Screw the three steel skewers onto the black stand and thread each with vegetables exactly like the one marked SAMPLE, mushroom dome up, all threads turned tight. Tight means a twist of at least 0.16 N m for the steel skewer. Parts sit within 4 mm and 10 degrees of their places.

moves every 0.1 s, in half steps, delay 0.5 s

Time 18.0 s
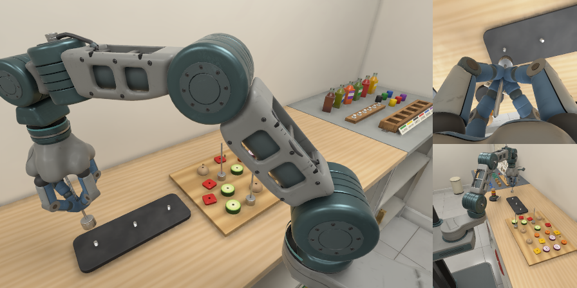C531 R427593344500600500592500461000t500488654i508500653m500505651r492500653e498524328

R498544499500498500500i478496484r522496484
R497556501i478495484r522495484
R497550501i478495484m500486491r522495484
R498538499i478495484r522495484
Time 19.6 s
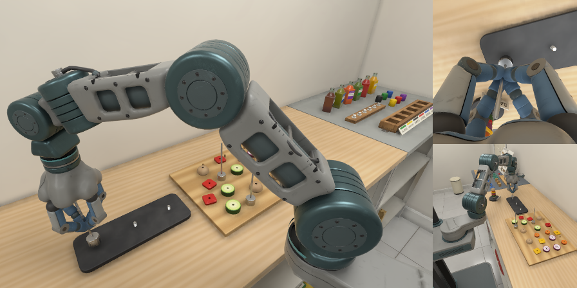C531 R427608343499600500592501461000t500488654i508500652m500505651r492500652e496526329

R502432501
R500456500m500481486
R500478500
hold
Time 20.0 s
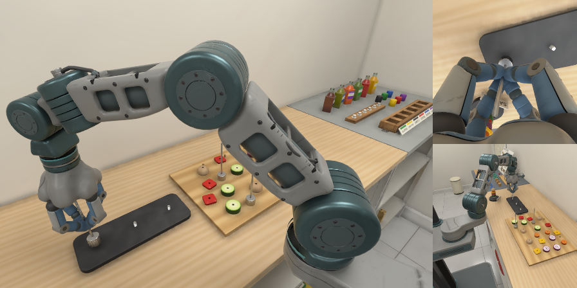C531 R427607343500600500592500461000t500487655i509500653m500505651r493500652e496526329

hold
hold
R497512501
R496528500
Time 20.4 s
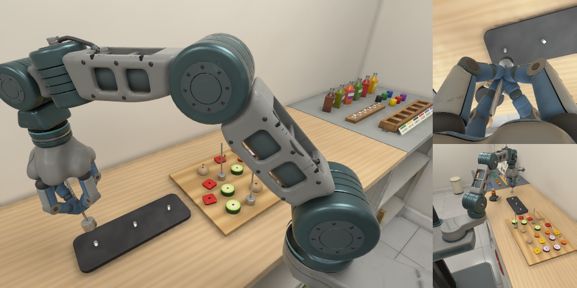C531 R427594343500600500592500461000t500487655i508500653m500505651r492500653e498524328

R495548502
R495558502
R499552504
R499536502
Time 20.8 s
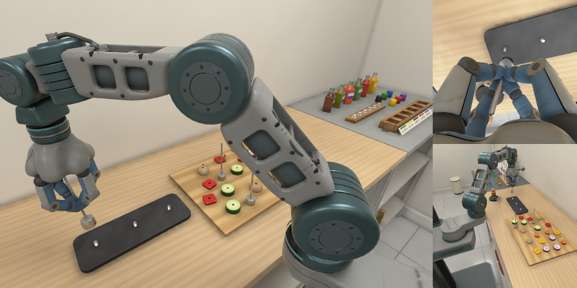C531 R427593344500600500592500461000t500487655i508500653m500505651r492500653e498524328

R501524498
R501518498
R505514498
R510516497
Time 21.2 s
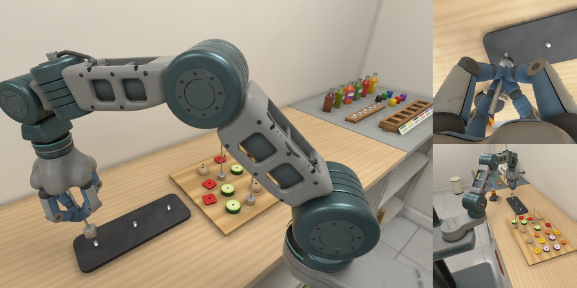C531 R426602344500600500592500461000t500487655i508500653m500505651r492500653e496526329

hold
R504516500
hold
hold
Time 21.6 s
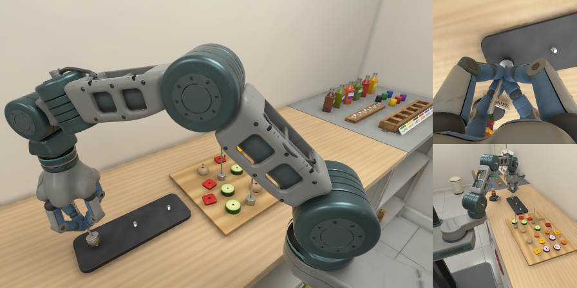C531 R426608344500600500592500461000t500487655i508500653m500505651r492500652e495527330

R502500501
R502480501
R500450500
R502424501
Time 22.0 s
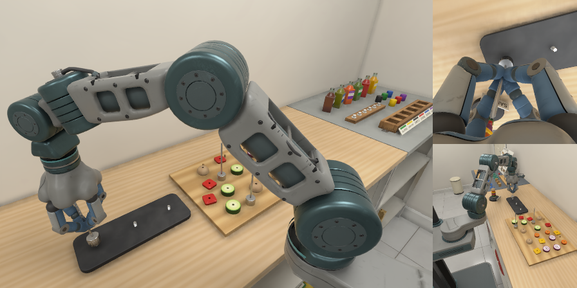C531 R427608343499600500592501461000t500487655i508500653m500505651r492500652e496526329

R502432501
R500454500
R500478500
R500492500
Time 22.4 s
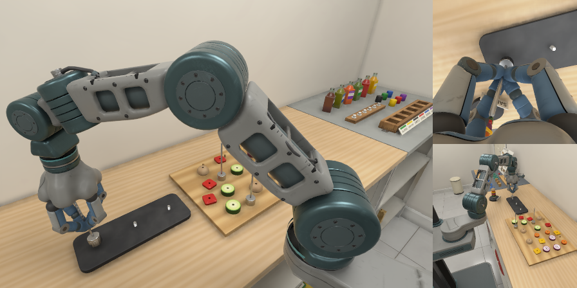C531 R427607343500600500592500461000t500487655i508500653m500505651r492500652e496526329

hold
hold
R497514501
R497532503
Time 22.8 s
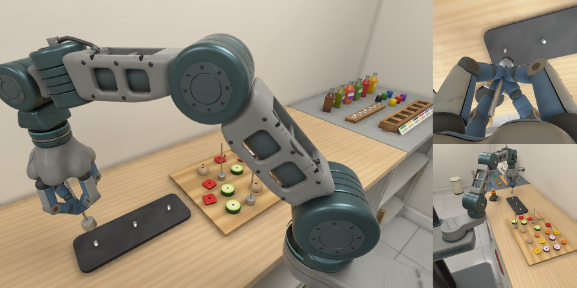C531 R427594343500600500592500461000t500487655i508500653m500505651r492500653e498524329

R496550505
R493560506
R497552503
R497536501
